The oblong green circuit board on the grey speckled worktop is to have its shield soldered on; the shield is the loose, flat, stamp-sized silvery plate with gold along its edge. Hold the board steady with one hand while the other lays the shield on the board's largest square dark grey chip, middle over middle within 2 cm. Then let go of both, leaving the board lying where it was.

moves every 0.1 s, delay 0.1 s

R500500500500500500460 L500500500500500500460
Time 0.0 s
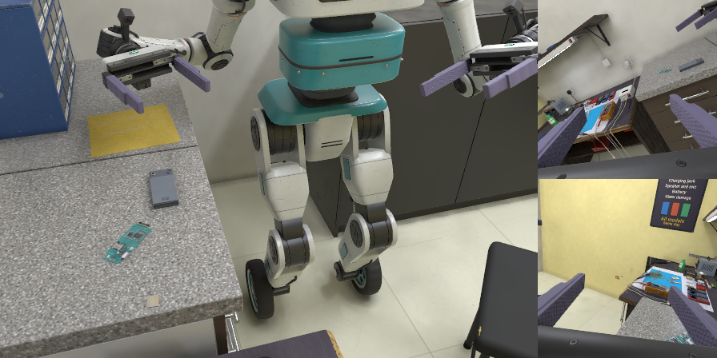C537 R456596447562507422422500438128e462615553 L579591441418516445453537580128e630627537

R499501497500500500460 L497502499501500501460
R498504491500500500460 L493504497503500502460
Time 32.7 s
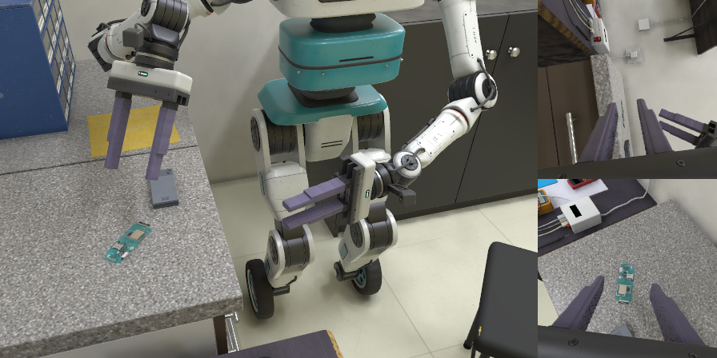C537 R441612409477582447408500540070e415592496 L505633407414500449500400500030e613619495

hold
R500500500
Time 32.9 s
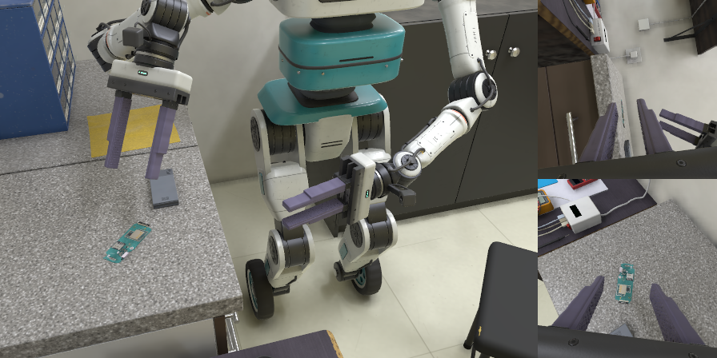C537 R441612409477582447408500540070e415592496 L505633407414500449500400500030e613619495

hold
hold
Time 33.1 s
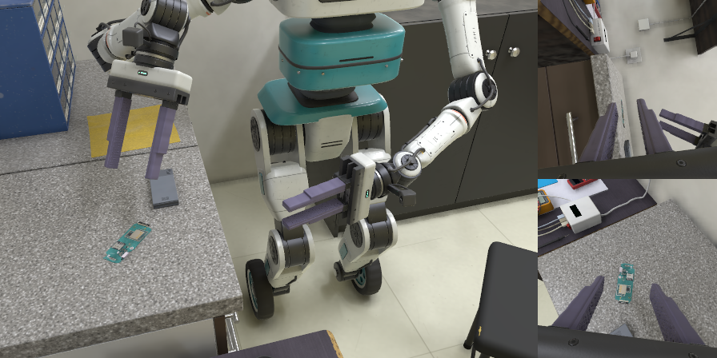C537 R441612409477582447408500540070e415592496 L505633407414500449500400500030e613619495

hold
hold
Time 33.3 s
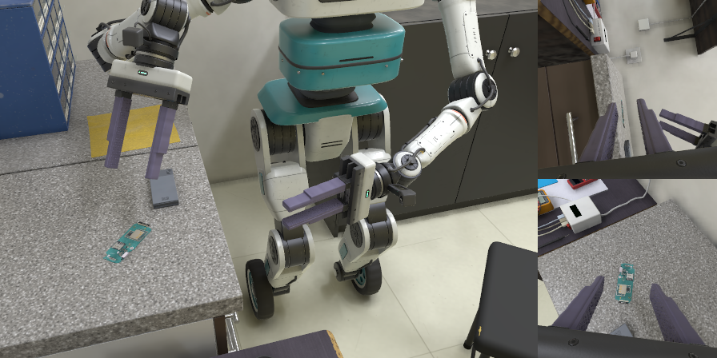C537 R441612409477582447408500540070e415592496 L505633407414500449500400500030e613619495

hold
hold
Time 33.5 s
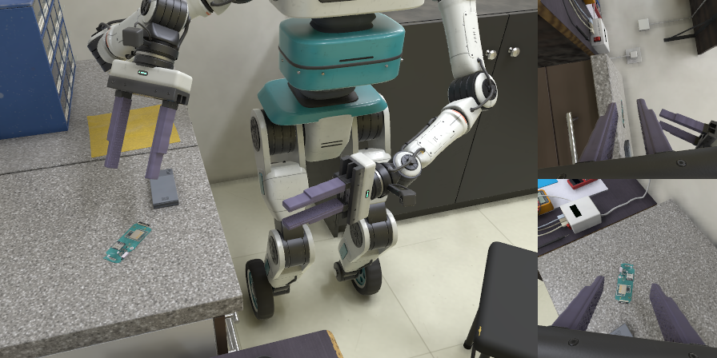C537 R441612409477582447408500540070e415592496 L505633407414500449500400500030e614619495

done
